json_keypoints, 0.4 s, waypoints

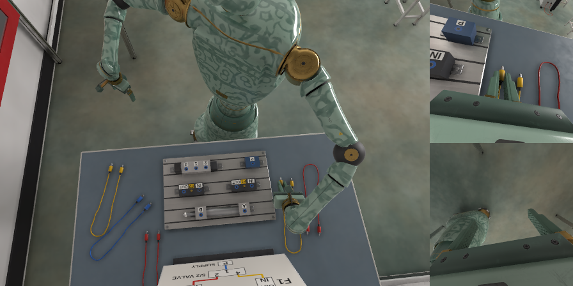R 347 -452 776, 0 0 -100, 0 -100 0, 110. L 326 424 841, -61 -42 -68, -58 81 1, 12. Base. Camera 658 283 1904, -29 -17 -94, -56 83 2
{"right": {"points": [347.4, -451.5, 895.7, 347.2, -386.7, 775.6, 347.3, -516.7, 775.8]}, "left": {"points": [398.3, 474.2, 921.8, 316.5, 436.7, 840.8, 334.8, 411.0, 840.4]}, "base": [0.0, 0.0, 0.000]}

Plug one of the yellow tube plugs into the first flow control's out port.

{"right": {"points": [347.1, -451.9, 895.5, 346.9, -387.0, 775.5, 347.1, -517.0, 775.6]}, "left": {"points": [393.3, 405.6, 1021.2, 348.5, 390.3, 910.5, 360.4, 374.2, 909.7]}}
